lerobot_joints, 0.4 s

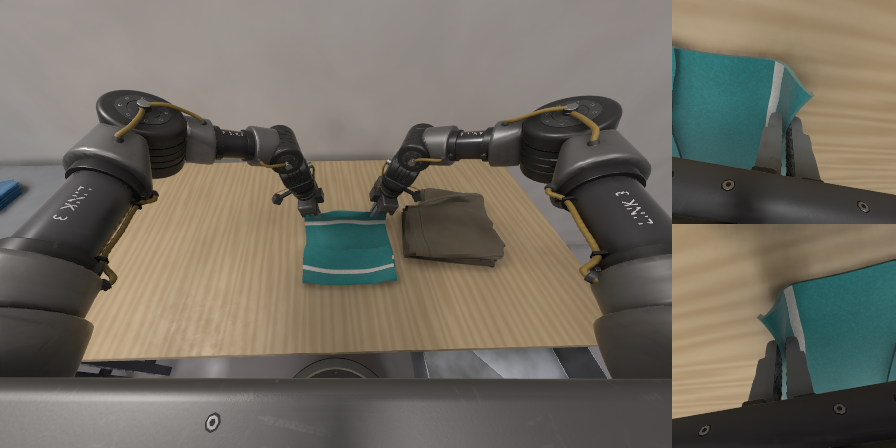R joints 94 18 -119 80 -48 7 62, 619 -127 853, 13 22 -97, -99 -4 -15, 6. L joints 94 9 -120 78 -48 5 73, 613 64 853, 15 -20 -97, 99 3 14, 6. Torso joints 732. Base. Head 0 52. Camera 125 0 1421, 62 0 -79, 0 -100 0
{"right_j1.pos": 93.8, "right_j2.pos": 17.8, "right_j3.pos": -118.7, "right_j4.pos": 80.0, "right_j5.pos": -48.5, "right_j6.pos": 6.7, "right_j7.pos": 62.0, "right_grip.pos": 6, "left_j1.pos": 94.1, "left_j2.pos": 9.5, "left_j3.pos": -119.6, "left_j4.pos": 78.2, "left_j5.pos": -48.3, "left_j6.pos": 5.4, "left_j7.pos": 72.9, "left_grip.pos": 6, "t1.pos": 731.9, "forward.pos": 0.0, "left.pos": 0.0, "turn_left.pos": 0.0, "pan.pos": 0.1, "tilt.pos": 52.0}

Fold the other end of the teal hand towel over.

{"right_j1.pos": 94.0, "right_j2.pos": 18.2, "right_j3.pos": -118.6, "right_j4.pos": 81.4, "right_j5.pos": -48.6, "right_j6.pos": 5.6, "right_j7.pos": 62.8, "right_grip.pos": 7, "left_j1.pos": 94.4, "left_j2.pos": 9.8, "left_j3.pos": -119.4, "left_j4.pos": 79.6, "left_j5.pos": -48.4, "left_j6.pos": 4.4, "left_j7.pos": 73.5, "left_grip.pos": 7, "t1.pos": 732.1, "forward.pos": 0.0, "left.pos": 0.0, "turn_left.pos": 0.0, "pan.pos": 0.0, "tilt.pos": 52.0}
